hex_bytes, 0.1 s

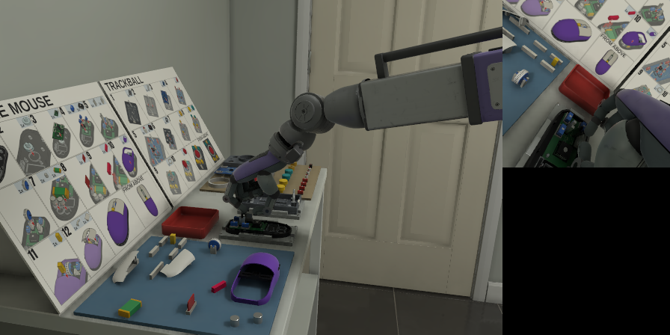R 0 343 820, 0 100 0, -96 0 29, 0, tips 18 35 104, 20 59 104, 7 33 70, -8 28 65, -17 31 55. Base. Camera 371, 0 29 96, 100 -1 0

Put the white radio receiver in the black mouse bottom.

81C8047BF800800800FFF800800800800800800800800800800800800800800800800800800
